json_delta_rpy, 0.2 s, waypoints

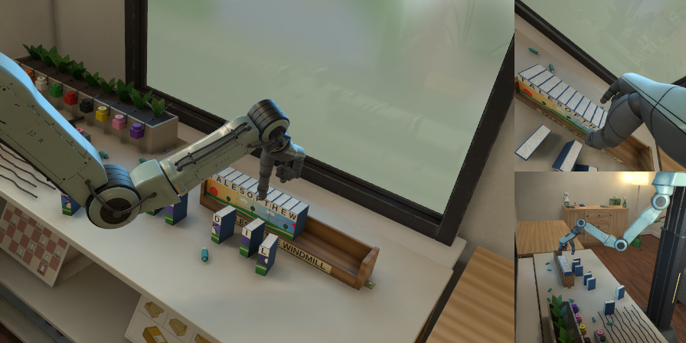R 680 -241 925, 1 3 -100, 100 4 2, 52, tips 19 7 149, 19 105 150, 8 53 87, -14 48 78. Base. Camera -247 -746 1591, 73 44 -52, 57 -81 12

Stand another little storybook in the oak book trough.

{"arm": {"position": {"x": -19.6, "y": 49.0, "z": -4.0}, "rotation": {"roll": 0.1, "pitch": 0.3, "yaw": 1.8}, "thumb": {"thumb_x": 0.0, "thumb_y": 0.2, "thumb_z": -0.1}, "index": {"index_x": 0.0, "index_y": -0.2, "index_z": -0.1}, "middle": {"middle_x": 0.0, "middle_y": 0.2, "middle_z": 1.6}, "ring": {"ring_x": 0.0, "ring_y": -0.2, "ring_z": 1.6}}}
